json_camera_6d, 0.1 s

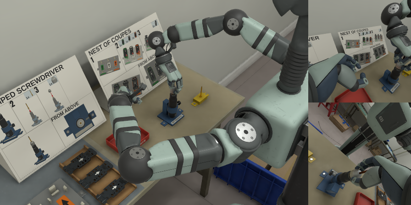R 76 -56 1455, -2 74 68, 62 54 -57, 20, tips 13 23 104, 20 57 105, 5 56 105, -8 36 46. L -63 -17 1345, 56 23 80, 61 54 -58, 7, tips 14 -25 91, 15 -54 92, 5 -36 62, -8 -34 56. Base. Camera 1114, 1 -73 -68
{"right": {"position": [0.076, -0.056, 1.455], "rotation": [0.787, -0.404, 0.466, 0.616, 0.543, -0.571], "gripper": 0.020, "thumb": [0.013, 0.023, 0.104], "index": [0.020, 0.057, 0.105], "middle": [0.005, 0.056, 0.105], "ring": [-0.008, 0.036, 0.046]}, "left": {"position": [-0.063, -0.017, 1.345], "rotation": [0.562, -0.811, -0.166, 0.608, 0.540, -0.582], "gripper": 0.007, "thumb": [0.014, -0.025, 0.091], "index": [0.015, -0.054, 0.092], "middle": [0.005, -0.036, 0.062], "ring": [-0.008, -0.034, 0.056]}, "base": [0.000, 0.000, 0.000]}

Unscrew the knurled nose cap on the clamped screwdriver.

{"right": {"position": [0.076, -0.055, 1.454], "rotation": [0.453, -0.602, 0.657, 0.891, 0.314, -0.327], "gripper": 0.006, "thumb": [0.012, 0.039, 0.099], "index": [0.019, 0.049, 0.103], "middle": [0.005, 0.048, 0.102], "ring": [-0.008, 0.037, 0.046]}, "left": {"position": [-0.063, -0.017, 1.345], "rotation": [0.561, -0.811, -0.166, 0.608, 0.540, -0.583], "gripper": 0.008, "thumb": [0.014, -0.025, 0.091], "index": [0.015, -0.053, 0.092], "middle": [0.005, -0.036, 0.063], "ring": [-0.008, -0.034, 0.056]}, "base": [0.000, 0.000, 0.000]}
